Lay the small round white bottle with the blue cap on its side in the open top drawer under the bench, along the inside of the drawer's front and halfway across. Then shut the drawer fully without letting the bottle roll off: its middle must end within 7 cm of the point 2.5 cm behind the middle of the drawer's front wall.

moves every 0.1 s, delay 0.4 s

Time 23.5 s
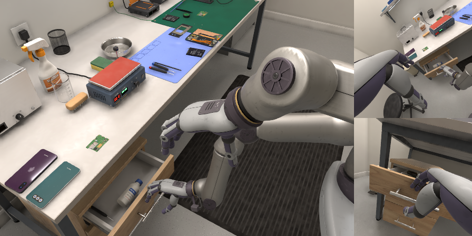C544 R482749388447583483422459548060t517513637i526589638m505590638r485590634 L515608340500600500589500455106t517512636i528385637m505384638r482384634

R494500503
R495500503m500501499
R495500503
R495500503
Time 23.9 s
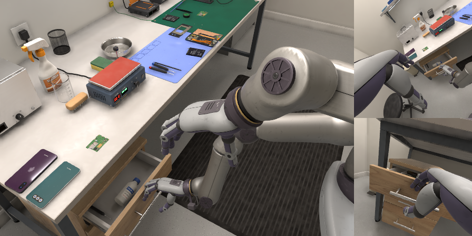C544 R479749390446583483422459548060t517513637i526589638m506590638r485590634 L515608340500600500589500455106t517512636i528385637m506384638r482384634

R496500502
R497500502
R497500502m500502501
hold
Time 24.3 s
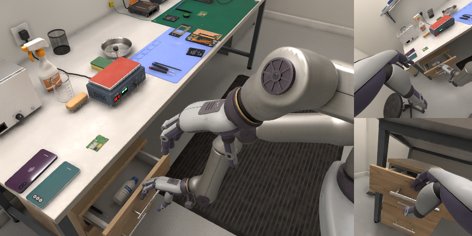C544 R477749391447583483422459547060t517513637i526589638m505589637r485590634 L515608340500600500589500455106t517512636i528385637m505384638r482384634

hold
R499500500
Rm500502500
hold
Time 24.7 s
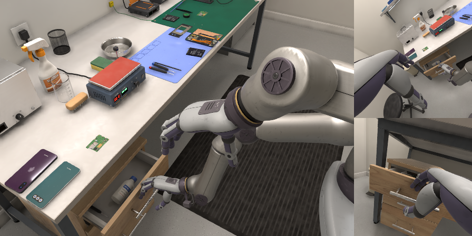C544 R476749392447583483422459547060t517513637i526589638m505589637r485590634 L515608340500600500589500455106t517512636i528385637m506384638r482384634

hold
hold
R499500501
R498500501
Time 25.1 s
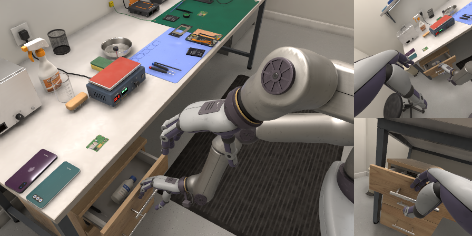C544 R476749392447583483422459548060t517513637i526589638m506590638r485590634 L515608340500600500589500455106t517512636i528385637m506384638r482384634

R497500502
R496500502
R496500502
R496500502
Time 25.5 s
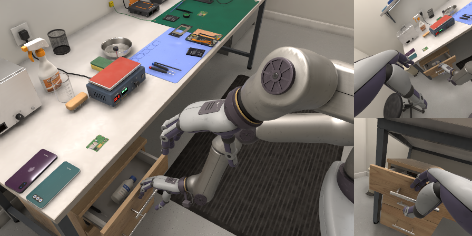C544 R476749392447583483422459548060t517513637i526589638m505590638r485590634 L515608340500600500589500455106t517512636i528385637m506384638r482384634

R495500503
R495500503
R494500503
R494500503
